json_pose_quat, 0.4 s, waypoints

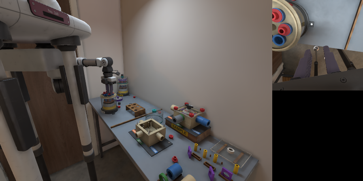R 472 -169 201, 1 0 -100, -47 -88 0, 26. Base. Camera -359 -486 491, 94 13 -31, 13 -99 -2
{"arm": {"position": [0.472, -0.169, 0.201], "rotation": [0.002, -0.971, 0.240, -0.002], "gripper": 0.026}, "base": [0.000, 0.000, 0.000]}

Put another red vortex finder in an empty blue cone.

{"arm": {"position": [0.360, -0.278, 0.187], "rotation": [0.001, -0.982, 0.191, 0.002]}}
